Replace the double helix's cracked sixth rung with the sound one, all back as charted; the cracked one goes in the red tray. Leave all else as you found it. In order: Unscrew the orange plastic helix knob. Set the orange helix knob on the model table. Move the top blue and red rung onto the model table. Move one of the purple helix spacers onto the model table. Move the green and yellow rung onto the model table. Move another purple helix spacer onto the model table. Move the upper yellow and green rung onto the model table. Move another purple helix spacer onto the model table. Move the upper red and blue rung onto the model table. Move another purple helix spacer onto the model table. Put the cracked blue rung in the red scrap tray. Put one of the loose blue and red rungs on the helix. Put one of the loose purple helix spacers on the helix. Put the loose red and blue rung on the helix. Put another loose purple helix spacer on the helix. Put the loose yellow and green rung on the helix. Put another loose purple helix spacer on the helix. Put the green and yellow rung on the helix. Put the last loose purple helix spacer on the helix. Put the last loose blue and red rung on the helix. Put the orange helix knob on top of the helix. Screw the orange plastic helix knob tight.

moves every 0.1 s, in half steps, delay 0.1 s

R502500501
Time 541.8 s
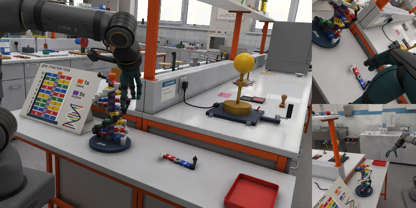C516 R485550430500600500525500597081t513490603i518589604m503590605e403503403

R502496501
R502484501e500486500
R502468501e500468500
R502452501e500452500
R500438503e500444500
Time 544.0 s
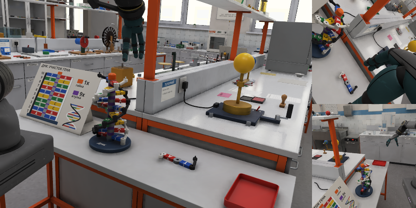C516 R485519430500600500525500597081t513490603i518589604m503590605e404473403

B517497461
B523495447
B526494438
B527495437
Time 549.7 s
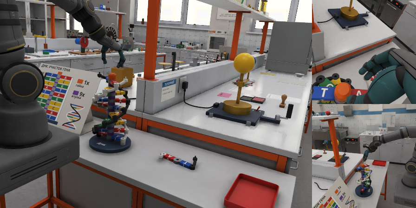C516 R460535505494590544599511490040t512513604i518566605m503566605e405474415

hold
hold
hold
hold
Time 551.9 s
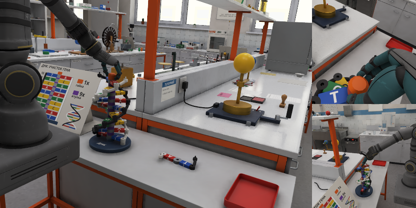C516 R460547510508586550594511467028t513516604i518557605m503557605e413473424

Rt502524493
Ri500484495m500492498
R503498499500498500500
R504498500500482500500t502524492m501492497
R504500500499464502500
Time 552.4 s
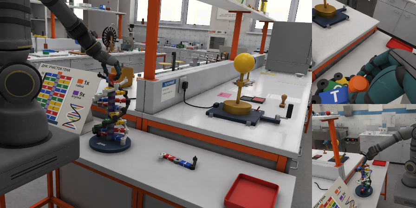C516 R460548510508586550594510468025t512519604i518556605m503557605e413473424

R504500500499450502500t502518495i499488496m501494498
R506498501502442501500t501521494i499487496m500493498
R505498502502438501500t499524492i499485495
R505498504503436499500t498527491i499483494m500493498
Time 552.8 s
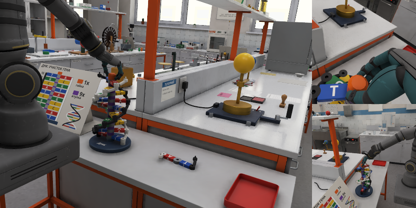C516 R460548510494586550599512492025t517518604i518556605m503555604e409473421

R505498504503434499500t496527491m501493498
R505498504503434499500
R507498505501436498500t496526491
R505498502500442500500
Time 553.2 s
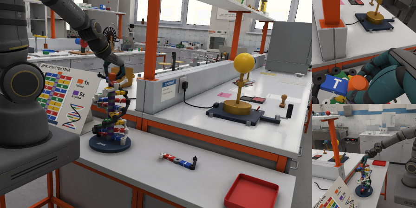C516 R460548510477586546596511526024t514519604i518556605m503557605e410473418

R505498502500458500500
hold
hold
hold
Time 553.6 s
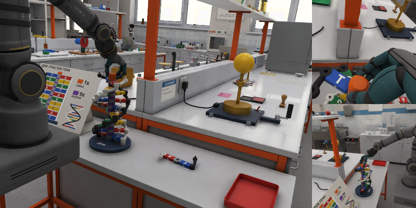C516 R460548510468586539588511546024t513519604i518555605m503557605e415473417

hold
hold
hold
R504500500500474500500t500523492i499485495
R505500502500446500500t500520494i499487496m501493498
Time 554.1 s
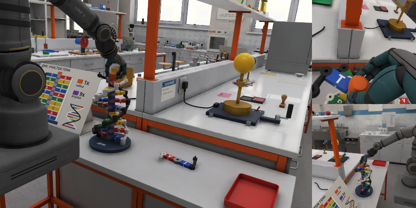C516 R460548510468586539587511547024t512519604i518555605m503557605e415473418

R506500505499412502500t499519494i499488496
R506498507502386501500t499518495m500494498
R504498511504370502500t499517495i499489496
R504498511506362501500i499489497
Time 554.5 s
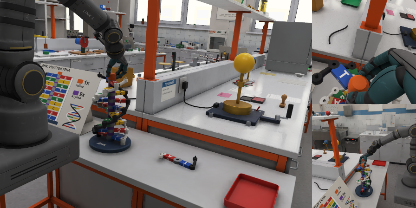C516 R460548510456587523565513575025t513519604i518556605m504557605e420473423

R502498510504360502500t499516496
R500498509504358502500i500490497m501495499
R499498508501358503500
R497498507501360503500t499514497i500492498m501496499
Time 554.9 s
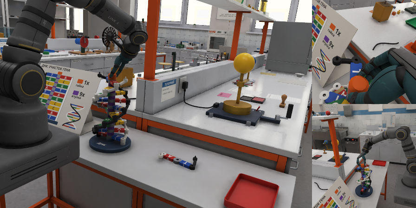C516 R460547511452587488497512599025t512518604i517555605m503556605e431479441

R498498505498374504500t500505499i499497499m500499499
R498498504498394504500t500499500i499501500m499500500
R499498502498428504500i499501500m499501500
R500498500499462502500t499498500i500501500m500502500
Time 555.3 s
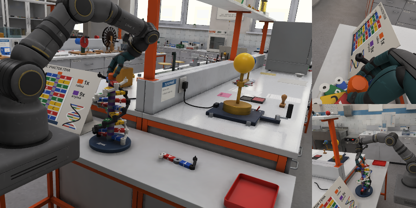C516 R460547511470587460433511574027t513517604i518557605m503557605e441492456

R502498495501512498500t499498500i500501500m500503500e488486492
R504498491505558493500t500495500i500505500m500506500
R506498487506604485500t500496500i500508499m500506500
R506498485506634481500t500498500
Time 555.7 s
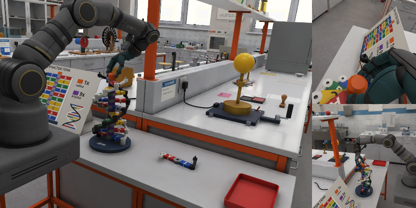C516 R460547511473587458430512570033t513515605i517560606m503560605e441492457

R505498485503650477500i500503500
R503498484499656478500t500501500
R500498485496646479500
R499500488495630482500
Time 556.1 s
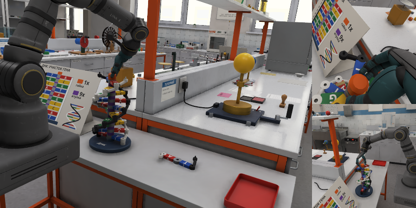C516 R460547510462591486498515599040t513513605i517566605m503564605e428477439

R497498492494616484500
R497498497492608488500
R497496501490602489500
R497496503490602489500
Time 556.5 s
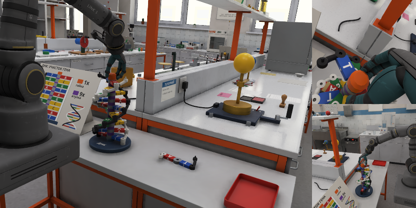C516 R460548509467594506562517577039t513513605i517566606m503564605e419473423

R498498505487610490500
R499498506484624493500
R502496505480640496500
R504496506478652499500i500499500
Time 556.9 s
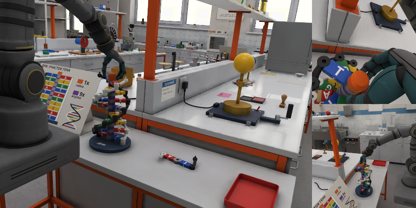C516 R459548509477596515594518529039t513513605i518566606m503564605e417473424

R504498506477658503500
R502500505479662508500
R503502503481654513500t500505500i500494500m500496501
R502502501485638515500
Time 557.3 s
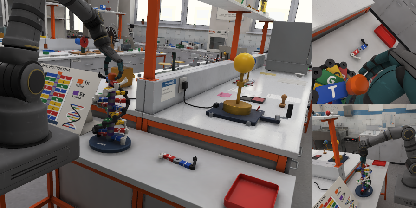C516 R460547510490598518584519448039t513513605i518565606m503564605e420477440

R500502500490604513500t500505500i500494500m500495500
R500500500494564508500t500505500i500494500m500494500
R500500500496530505500t500504500i500494500m500494500
Rt500504500i500499500
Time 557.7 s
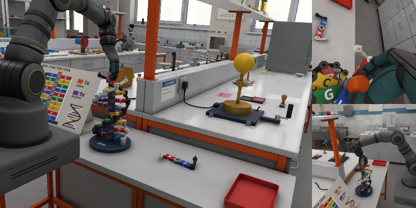C516 R460548510495598517535518408029t513518605i518559606m503559605e424484453

R500500500t501505499i500495499m501498499
Rt501512497i500492497m501497498
Rt502517495i499488496m501495497
Rt501516496
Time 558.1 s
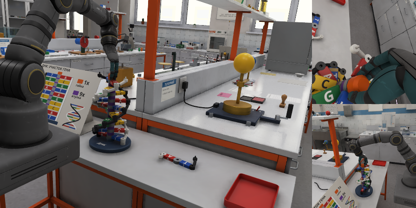C516 R460548510494598516530517406025t513520604i518557605m504558605e425484454

Rt501516496i499488497m500493498
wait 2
R502498501502468501500
R502500501502434501500
R502498501502396501500
R503498503500370500500
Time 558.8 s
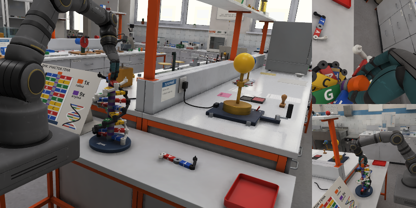C516 R460548510492598516542518411024t513520604i518557605m503558605e424483453

R503498503500354500500
R501498503500348500500
R501498503500346500500
R499498502501346498500
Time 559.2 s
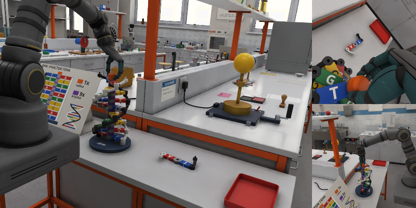C516 R460548511483598507591518462024t513520605i518556605m503557605e422478442

R499498502501344498500
R497498501501346498500
R497498501500350500500
R500498500502354501500
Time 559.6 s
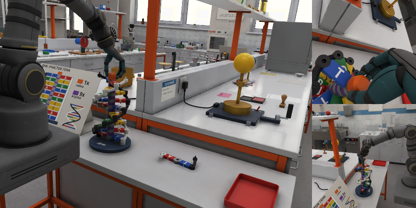C516 R460548511484598491589518542024t514520605i518557605m503557605e420474431

R500500500502356501500
R501498498502354501500
R501498498502352501500
R501498498504348502500
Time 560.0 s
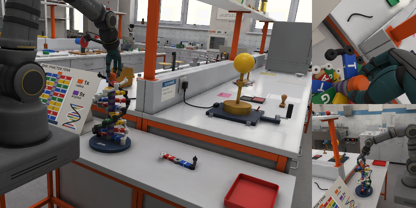C516 R459548511495598482532519593024t514520605i518557606m503557605e420474428

R501498498503346503500
R502498496503344503500
R502498496501344503500t498516495
R502498496501344503500
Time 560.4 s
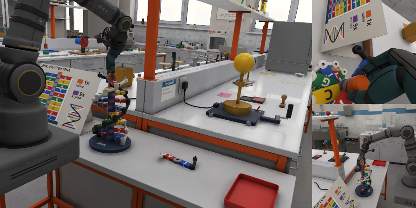C516 R459548510510598484454519587024t515520605i518557606m503557605e427476435

R503500497501344503500
R503498497498346504500t498515496i499489497m500495498
R505498498498356504500t499507499i500495499m500498499
R505498498498374504500t500499500i500501500m500501500
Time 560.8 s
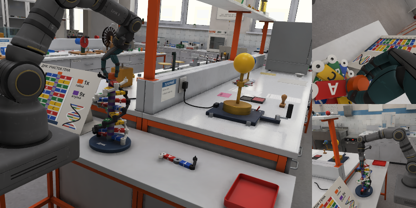C516 R459548510519598497404519523024t514520604i518557606m503557605e435482444

R505498498499408502500
R503500499t500498500i500501500m500501500
R502500501498500499500t499498500i500501500m500502500
R500500500498546499500t500496500i500503500m500504500
